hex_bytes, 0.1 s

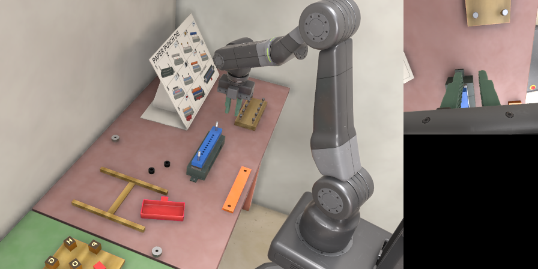R 161 796 1068, 0 100 0, 93 0 -37, 22. Base. Camera 908, 5 65 76, 100 -7 0

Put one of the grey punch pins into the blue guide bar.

8F082F86A800800800CBB800800800
